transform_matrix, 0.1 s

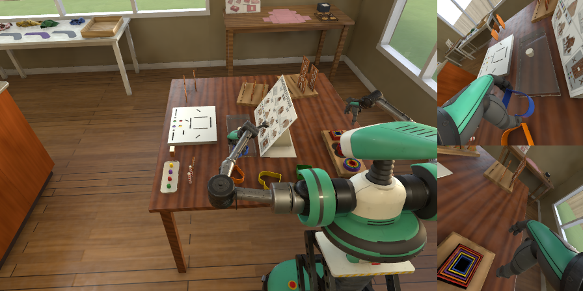R 721 -240 107, 0 2 -100, 100 -8 0, 88, tips 14 -5 124, 24 98 125, 6 99 125, -10 41 66, -22 39 59. L 512 409 112, 0 0 -100, -88 -47 0, 62, tips 15 -8 124, 24 -86 126, 6 -86 125, -10 -43 56, -22 -42 51. Base. Camera -463 523 1033, 73 -1 -68, -4 -100 -3
right matrix: 0.078 0.997 0.000 0.721 0.997 -0.078 0.018 -0.240 0.018 -0.002 -1.000 0.107; gripper: 0.088; thumb: 0.014 -0.005 0.124; index: 0.024 0.098 0.125; middle: 0.006 0.099 0.125; ring: -0.010 0.041 0.066; little: -0.022 0.039 0.059
left matrix: 0.468 -0.884 0.001 0.512 -0.884 -0.468 0.004 0.409 -0.003 -0.003 -1.000 0.112; gripper: 0.062; thumb: 0.015 -0.008 0.124; index: 0.024 -0.086 0.126; middle: 0.006 -0.086 0.125; ring: -0.010 -0.043 0.056; little: -0.022 -0.042 0.051
base: 0.000 0.000 0.000

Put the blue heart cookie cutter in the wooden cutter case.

right matrix: 0.079 0.997 0.004 0.721 0.997 -0.079 0.016 -0.241 0.016 0.002 -1.000 0.107; ring: -0.010 0.041 0.065
left matrix: 0.266 -0.964 -0.006 0.490 -0.964 -0.266 0.001 0.351 -0.002 0.006 -1.000 0.123; gripper: 0.048; thumb: 0.015 -0.019 0.125; index: 0.023 -0.080 0.126; middle: 0.006 -0.080 0.124; little: -0.021 -0.041 0.052
